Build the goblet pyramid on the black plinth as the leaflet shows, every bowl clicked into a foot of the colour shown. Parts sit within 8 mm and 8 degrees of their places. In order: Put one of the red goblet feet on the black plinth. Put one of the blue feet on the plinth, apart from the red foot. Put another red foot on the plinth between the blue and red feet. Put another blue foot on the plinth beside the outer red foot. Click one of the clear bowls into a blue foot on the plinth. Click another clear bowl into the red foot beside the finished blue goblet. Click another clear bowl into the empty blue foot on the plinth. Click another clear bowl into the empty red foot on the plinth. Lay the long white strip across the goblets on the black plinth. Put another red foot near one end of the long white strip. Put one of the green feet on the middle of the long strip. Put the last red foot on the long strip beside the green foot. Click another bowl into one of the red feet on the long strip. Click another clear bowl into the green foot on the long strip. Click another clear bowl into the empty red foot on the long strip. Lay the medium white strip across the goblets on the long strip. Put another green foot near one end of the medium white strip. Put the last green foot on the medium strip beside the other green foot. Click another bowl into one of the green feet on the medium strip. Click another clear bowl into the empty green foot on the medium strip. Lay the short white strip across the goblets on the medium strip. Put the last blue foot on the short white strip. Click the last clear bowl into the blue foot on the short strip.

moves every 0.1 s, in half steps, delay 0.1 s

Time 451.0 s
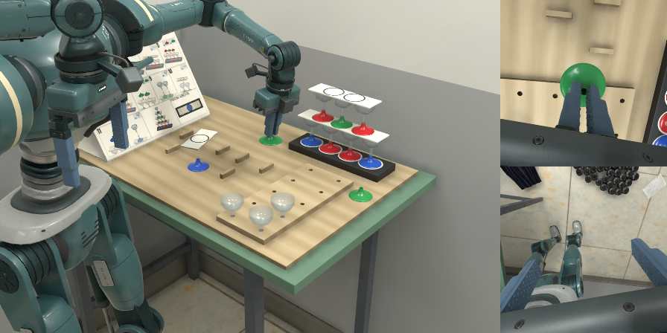C529 R445601439500600500463500407110e376546410 L513663598486598516577501563008e470595644

L578446564500510500500
L578446564500510500500e520488490
L579446565502510499500
L579446565502510499500
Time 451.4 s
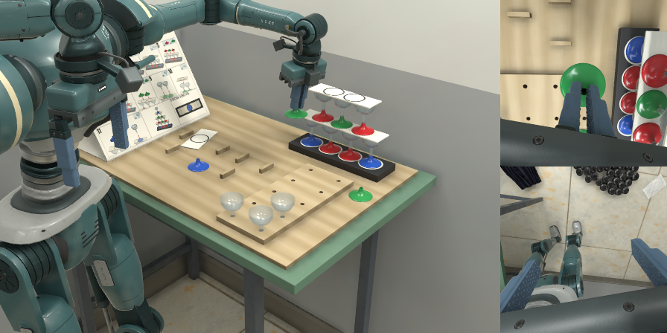C529 R445601439500600500463500407110e376546410 L529652612487598516582501558008e472594643

L577446566502508499500
L578446564501508497500
L572454557502508499500
L550482540502508499500
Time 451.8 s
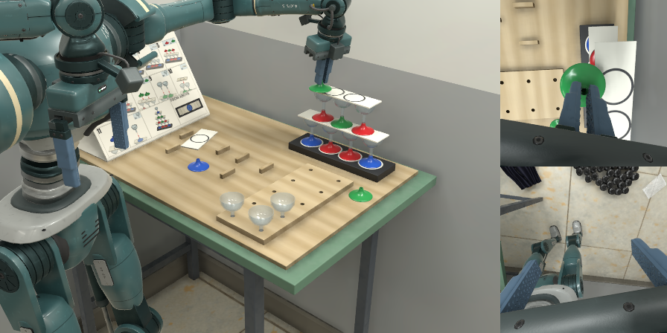C529 R445601439500600500463500407110e376546410 L546640626489598517585501552008e480592637

L526512520
L509518509
L504508503
hold
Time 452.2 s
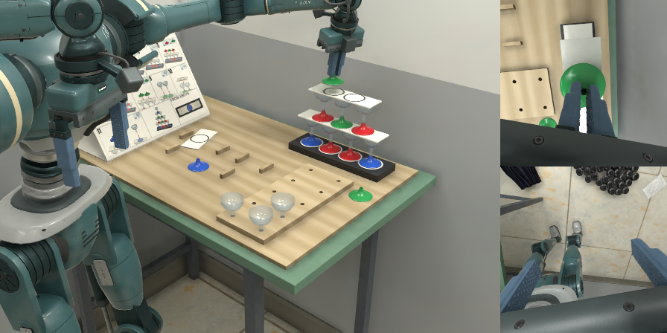C529 R445601439500600500463500407110e376546410 L553639632489598518587501549008e484592633

hold
L504516498
L505528497
L503530496
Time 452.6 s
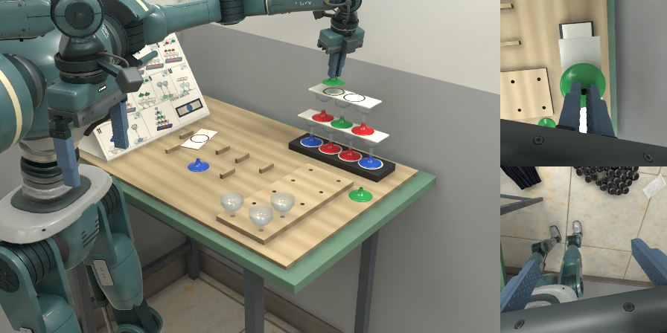C529 R445601439500600500463500407110e376546410 L553640632490598518587500549008e485592633

L501524497
L500516500
L500508500500500500521
L500504500
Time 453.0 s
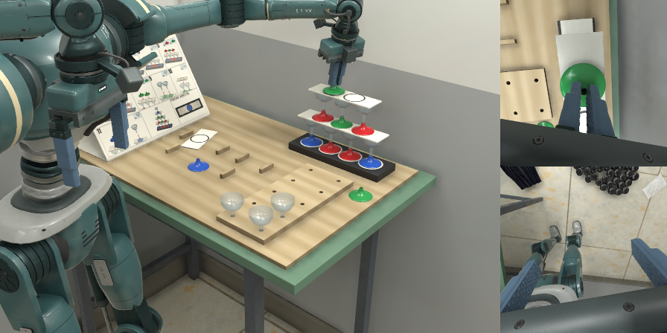C529 R445601439500600500463500407110e376546410 L554646631490598518587500549008e485593632

hold
L500502500
hold
hold
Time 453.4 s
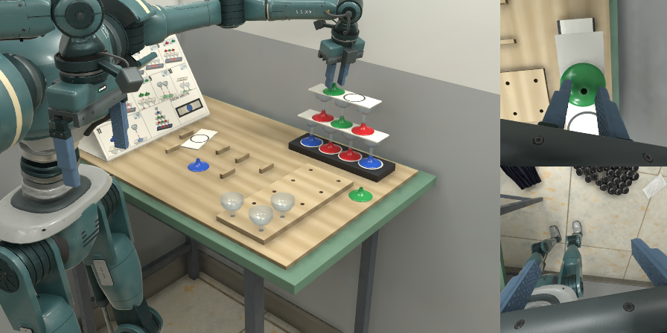C529 R445601439500600500463500407110e376546410 L554646631490598518587500549029e485594632

hold
hold
L500484500
L502470495499500498504
Re500502500 L509468464496496497500e509484491
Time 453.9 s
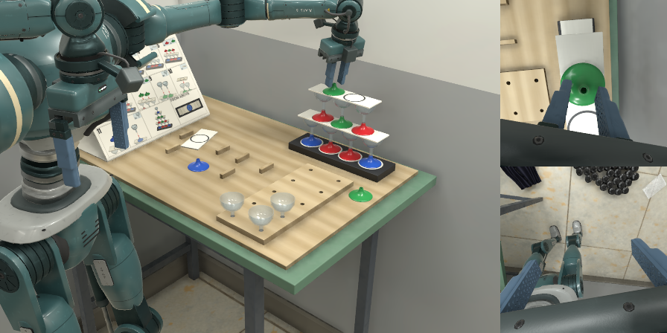C529 R445601439500600500463500407110e376546410 L554644631490598518587500549029e485593632

L514476432495490498500
L521492409494488496500
L521512401494488496500
L520536404494488496500
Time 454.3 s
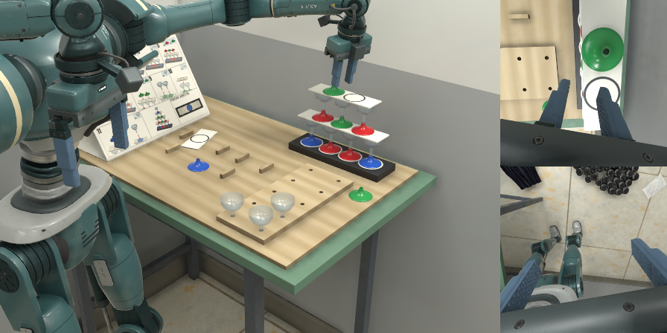C529 R445601439500600500463500407110e376546410 L557641616491599514583500555033e488591628

L521552409493488495500
L520562416493488495500
L519568418493488495500
L518570421495488494500
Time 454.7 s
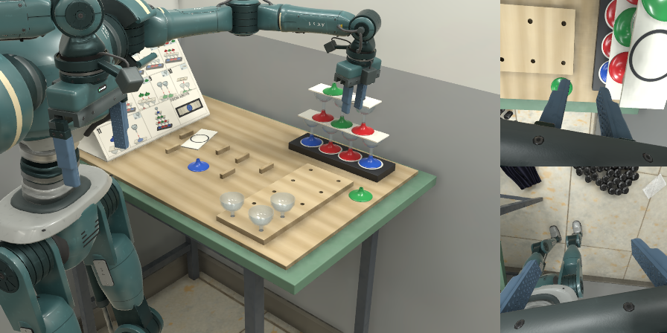C529 R445601439500600500463500407110e376546410 L561652597493599508578500562033e494595621

L518572421495490494500
L516578431493490495500
L514586444493488495500
L511592461495488494500
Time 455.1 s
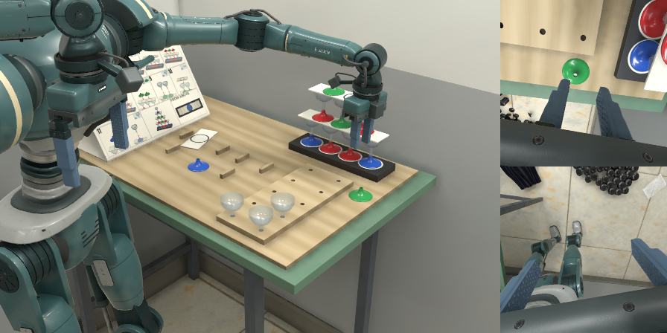C529 R445601439500600500463500407110e376546410 L565669581496600503573500569033e498602611

L508590476495490494500
L503570489497492495500
L501544497
L502520499499500498500
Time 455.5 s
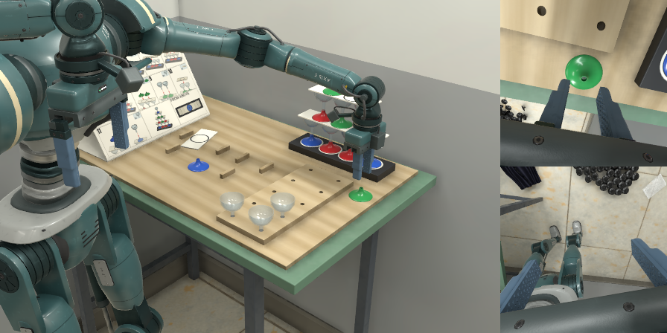C529 R445601439500600500463500407110e376546410 L566686576500600500568500574033e499610605

L500508500
hold
hold
hold
hold
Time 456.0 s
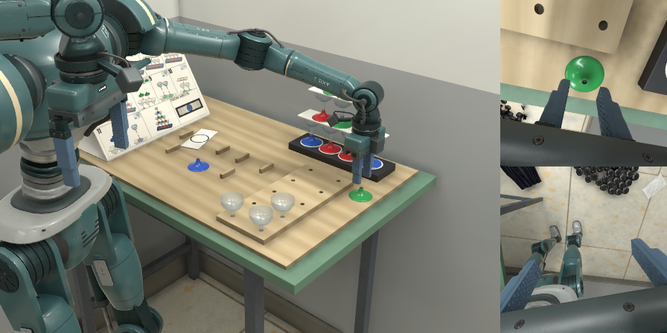C529 R445601439500600500463500407110e376546410 L566688576500600500568500573033e499612605

L503516501500500500496
L504534503
L501538502
L500528500500500500477
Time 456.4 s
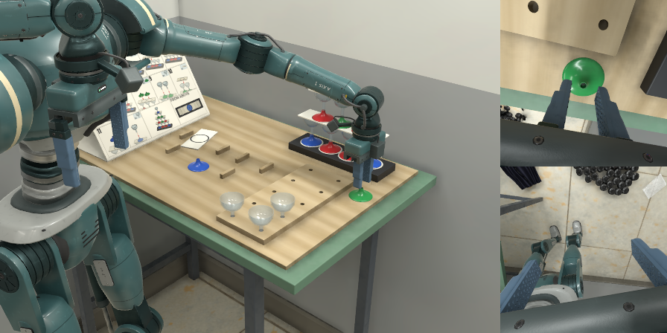C529 R445601439500600500463500407110e376546410 L566692577500600500568500573029e499613603

L500516500
L500508500
hold
L500502500
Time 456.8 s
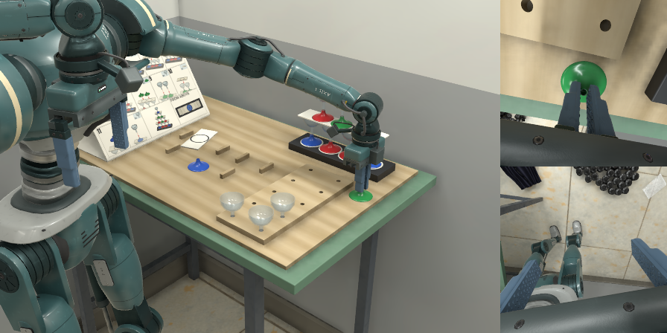C529 R445601439500600500463500407110e376546410 L566695577500600500568500573009e499615601

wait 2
L500488500
L500468500
L500436504
L499412512
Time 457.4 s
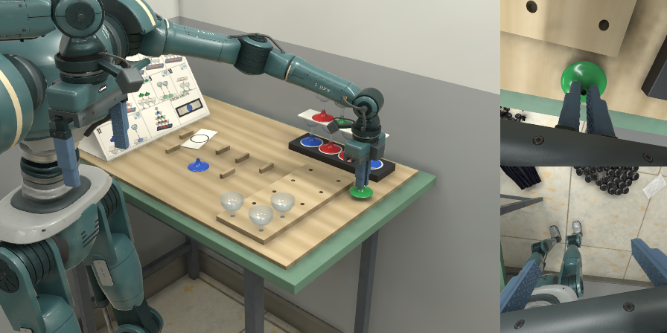C529 R445601439500600500463500407110e376546410 L566690577500600500568500573009e499614603

L498402526
L499402537
L499404546
L498406548
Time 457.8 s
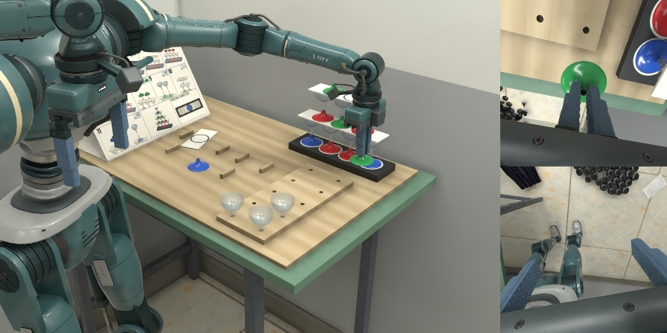C529 R445601439500600500463500407110e376546410 L566669583500600500568500574009e498605612

L497406551
L499406550
L500408552
L497412555
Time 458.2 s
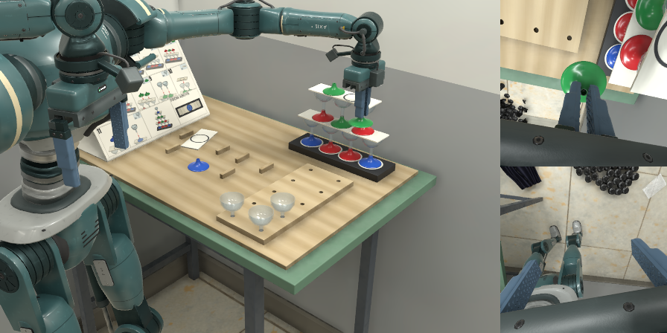C529 R445601439500600500463500407110e376546410 L566649593500600500568500573009e495597619

L496430572
L497452587
L498478598
L497498591
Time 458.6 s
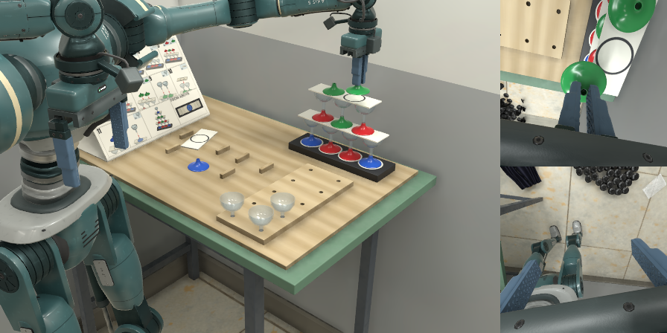C529 R445601439500600500463500407110e376546410 L566636610500600500568500574009e492591623

L499516559
L500526527
L501520506
hold
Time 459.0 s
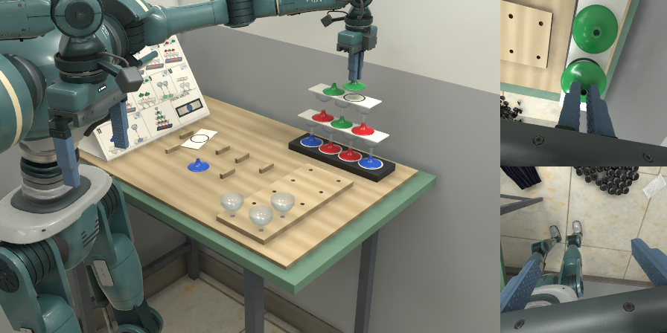C529 R445601439500600500463500407110e376546410 L565639621500600500568500574009e491592626

hold
L500500500
L502504499
L504516498
L503528496
